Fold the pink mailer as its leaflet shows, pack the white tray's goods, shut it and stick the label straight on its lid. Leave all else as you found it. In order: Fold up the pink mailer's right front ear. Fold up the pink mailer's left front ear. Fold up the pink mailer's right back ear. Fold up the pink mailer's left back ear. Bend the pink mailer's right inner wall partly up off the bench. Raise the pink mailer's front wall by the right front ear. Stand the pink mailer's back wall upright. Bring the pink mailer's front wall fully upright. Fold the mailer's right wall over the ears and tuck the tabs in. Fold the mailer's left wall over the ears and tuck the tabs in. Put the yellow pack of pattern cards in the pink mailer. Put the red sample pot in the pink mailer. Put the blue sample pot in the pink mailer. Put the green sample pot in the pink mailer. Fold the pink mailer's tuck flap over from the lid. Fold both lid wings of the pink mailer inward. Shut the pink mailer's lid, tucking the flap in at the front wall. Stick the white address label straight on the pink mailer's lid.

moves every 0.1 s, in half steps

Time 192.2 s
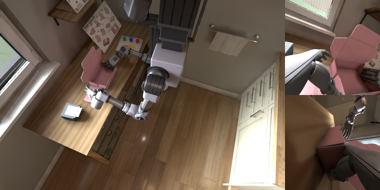C562 R416815495430571510467480408008t514540623i522564624m505564625r488566622l467570609e530781483 L403792424524555580597493476096t515530612i528377613m505376614r482376610l457382590e495780363

hold
hold
hold
R503526499
R504520500
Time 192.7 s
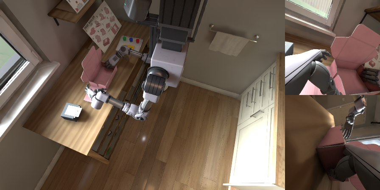C562 R416815495431571510467480408008t514540623i522564624m505564625r488566622l467569609e530781483 L404792424524555580597493476096t515530612i528377613m505376614r482376610l457382590e495780363

R514518502
R527516504
R539516506
R547516505
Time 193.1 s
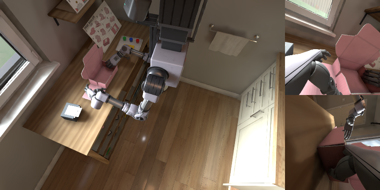C562 R420815496430571510467481407007t515542623i522564624m505565625r488566622l467569609e534781484 L403792424524555580597493476096t515530612i528377613m505376614r482376610l457382590e495780363

R541518502
R533516500t500503499i500498500r500499500
R521516499
hold
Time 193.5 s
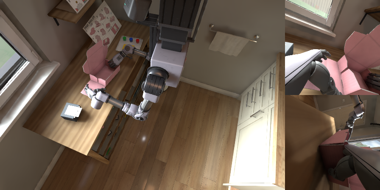C562 R425815497430571510468480407007t515542623i522565625m505564625r488564622l467569609e539782486 L403792424524555580597493476096t515530612i528377613m505376614r482376610l457382590e495780363

Rr500499500
hold
Rt500504499i500497499l500499500
R508516493t501510496i500494498m500498499r500498499 Ll500500501
R507516490t501514494i499492497m500497498l500499500
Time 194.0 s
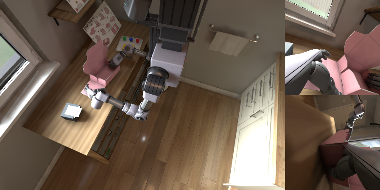C562 R425815497430571510467481407006t515543623i522564625m505564625r488563621l468568609e539782486 L403792424524555580597493476096t515530612i528377613m505376614r482376610l457382590e495780363

R505516485t502515494l500499500
R503514479i499492498m500497499l500498500
R501514479503498504500
R501512479
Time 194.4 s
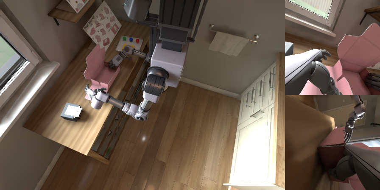C562 R424815494430571509468481407005t514543623i522562624m505564624r488565621l468567610e538782483 L403792424524555580597493476096t515530612i528377613m505376614r482376610l457384592e495780363

R501510480502496505500i500494498r500497499l500498500
R502508483
R502508487502498505500i500496499m500497499
hold
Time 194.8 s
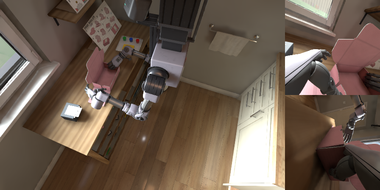C562 R423815492430571508470481406005t513542623i522561624m505564625r488565622l468568610e537782481 L404792424524555580597493476096t515530612i528377613m505376614r482376610l457383592e495780363

R501508494i500497499
R501508494500500504500t504516494
hold
Ri500495499
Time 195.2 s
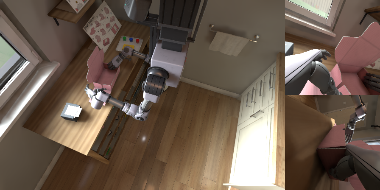C562 R423815491429570508471481406005t514543623i522562624m505564625r488565622l468567610e537782480 L404792424524555580597493476096t515530612i528377613m505376614r482376610l457383592e495780363

Rt505516493
hold
hold
R501506498501502503500
R501506498504504502500
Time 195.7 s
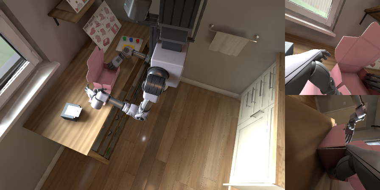C562 R423815491429570509470482406005t514543623i522562624m505564625r488565622l468567610e537782480 L404792424524555580597493476096t515530612i528377613m505376614r482376610l457383592e495780363

R501506498506504501500
R499506497506506501500
R499506497509508500500
R498506499509508500500
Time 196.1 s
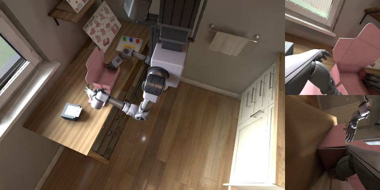C562 R423815491430570514467486407005t514543623i522562624m505564625r488565622l468567610e536782476 L404792424524555580597493476096t515530612i528377613m505376614r482376610l457383592e495780363

R498506499508506502500
R498506499506506501500
Rl500497499
Rr500495499l500497499
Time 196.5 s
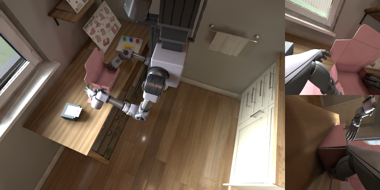C562 R423815492432571520463492407005t514543623i522562624m505564625r488565622l468567610e536782473 L404792424524555580597493476096t515530612i528377613m505376614r482376610l457383592e495780363

R498506499501502503500l500498500
Rl499499500
Rl499499500
Rl500498500
Rl500498500
Rr500495498l500498500 Lt500499501i500502502m500507502r500502501
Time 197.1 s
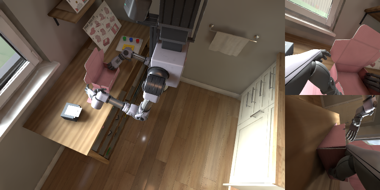C562 R423815492432570521463492407005t514543623i522562624m505564625r488565622l468567610e536782472 L404792424524555580597493476096t515530612i528377613m505376614r482376610l457383592e495780363

Rl500498499 Lt499494505i499507506m500538503r502520506l501506505
Rl500498499 Lt500489509i499513510m500568485r506563497l508539515
Rl499498500 Lt500485509i499514509m500566466r506576471l515570496
Rl499500500 Li499510505m500541463r504557455l513568464
